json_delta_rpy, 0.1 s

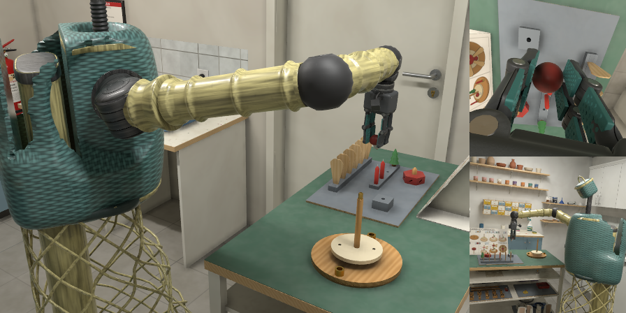R 780 -271 1097, -1 5 -100, -46 89 5, 32. Base. Camera -107 -1533 1667, 31 87 -39, 94 -34 -2

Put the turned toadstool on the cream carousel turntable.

{"arm": {"position": {"x": -15.6, "y": -14.9, "z": 0.3}, "rotation": {"roll": -1.5, "pitch": -0.9, "yaw": 6.6}, "grip": 0.20}}
